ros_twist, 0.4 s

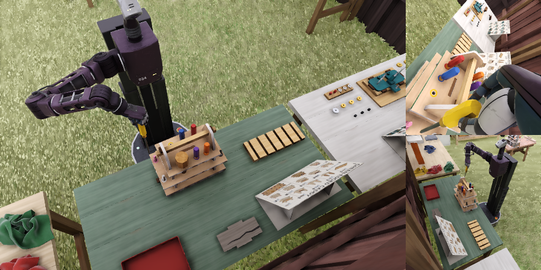R 404 -134 435, 19 -5 -98, 25 97 0, 12, tips 12 22 104, 13 55 105, 5 38 53, -9 36 48, -18 35 43. Base. Camera 994 -180 1300, -43 24 -87, 47 88 1

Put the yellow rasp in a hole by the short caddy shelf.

twist: {linear: {x: 0.020, y: 0.165, z: 0.075}, angular: {x: 0.13, y: 0.29, z: -0.52}}
gripper: {position: 0.000}
thumb: {thumb_x: 0.003, thumb_y: 0.003, thumb_z: -0.001}
index: {index_x: 0.000, index_y: 0.000, index_z: 0.000}
middle: {middle_x: 0.000, middle_y: 0.000, middle_z: 0.000}
ring: {ring_x: -0.001, ring_y: 0.000, ring_z: -0.003}
little: {little_x: 0.000, little_y: 0.000, little_z: 0.000}
cmd_vel: {linear: {x: 0.000, y: 0.000}, angular: {z: 0.000}}
